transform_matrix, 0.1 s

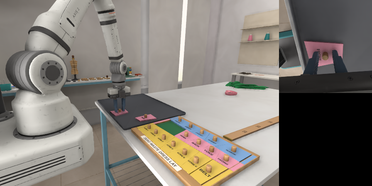R 398 193 24, 0 1 -100, 100 -9 0, 30. Base. Camera 54 -505 318, 54 80 -25, 83 -56 0
matrix: 0.095 0.996 0.000 0.398 0.995 -0.095 0.008 0.193 0.008 -0.001 -1.000 0.024; gripper: 0.030
base: 0.000 0.000 0.000

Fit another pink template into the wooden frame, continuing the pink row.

gripper: 0.000
